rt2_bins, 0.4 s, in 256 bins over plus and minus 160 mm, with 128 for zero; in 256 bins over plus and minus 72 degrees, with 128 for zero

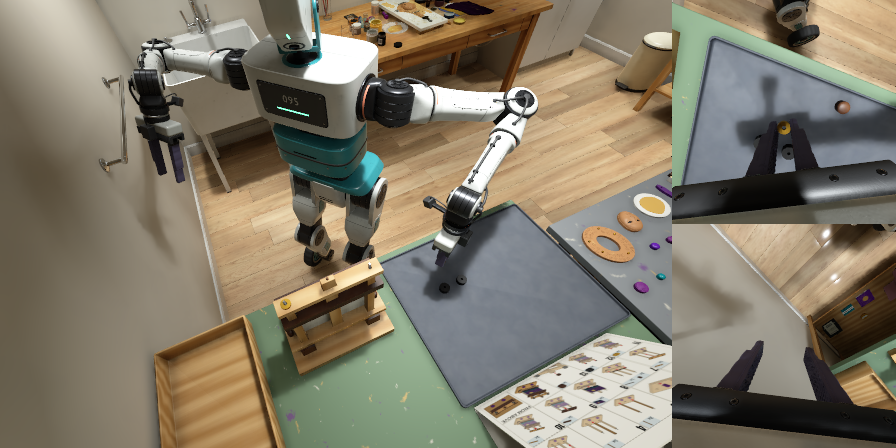R 375 -330 266, 35 0 -94, 0 100 0, 66. L 188 475 65, 1 0 -100, -99 16 -1, 20. Base. Camera 715 474 906, -49 -33 -81, -47 88 -8

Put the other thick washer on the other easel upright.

0 128 128 128 128 128 128 123 172 99 183 128 128 120 235 128 128 128
